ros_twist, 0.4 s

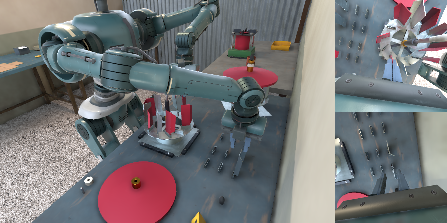R 595 -84 132, -1 21 -98, 100 -1 -1, 28. L 321 71 187, 5 -21 -98, -100 -8 -3, 0. Base. Camera 663 -596 561, -46 72 -52, 86 51 -6

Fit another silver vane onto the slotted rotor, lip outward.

right_twist: {linear: {x: 0.000, y: -0.001, z: -0.064}, angular: {x: 0.00, y: 0.00, z: 0.00}}
right_gripper: {position: 0.028}
left_twist: {linear: {x: 0.003, y: -0.001, z: -0.028}, angular: {x: -0.02, y: 0.01, z: -0.02}}
left_gripper: {position: 0.000}
cmd_vel: {linear: {x: 0.000, y: 0.000}, angular: {z: 0.000}}
